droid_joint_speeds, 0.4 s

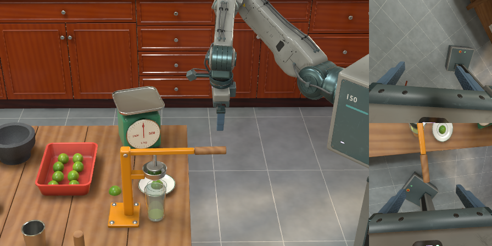R joints 7 119 134 115 -85 84, 329 -418 418, -12 -12 -98, -70 -70 17, 110. L joints -2 136 71 135 -102 -13, 439 620 675, 0 0 -100, 0 -100 0, 110. Torso joints 785. Camera 1528 586 1380, -61 -58 -54, -69 72 0

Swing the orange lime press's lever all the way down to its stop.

done
